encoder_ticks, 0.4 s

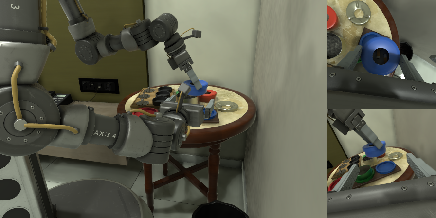R joints -17 8 -4 89 -40 18 -7, 402 -98 269, 72 69 0, 69 -72 0, 110. L joints 14 5 -46 104 -4 -84 -148, 476 7 294, 46 -17 -87, -34 -94 0, 86. Torso joints 664. Base. Camera 56 -697 532, 36 85 -38, 91 -40 -4
1856,2135,1999,3063,1598,2254,1973,110,2210,2106,1520,3232,2001,1093,368,86,664,0,0,2048

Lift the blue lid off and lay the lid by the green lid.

1949,2079,1956,2985,1629,2212,1950,110,2231,2072,1539,3189,1980,1106,346,76,664,0,0,2048
